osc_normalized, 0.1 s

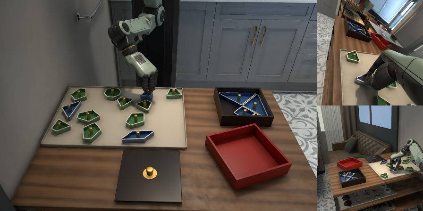R 429 53 57, 4 5 -100, 57 82 7, 0, tips 19 41 149, 22 68 150, 8 52 84, -13 49 75. Camera 1348 238 707, -78 -12 -62, -15 99 0

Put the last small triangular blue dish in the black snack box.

[0.002, 0.078, 0.053, 0.013, -0.001, 0.028, 1.00, 0.000, 0.000, 0.000, 0.000, 0.000, 0.000, 0.000, 0.000, 0.000, 0.000, 0.000, 0.000]
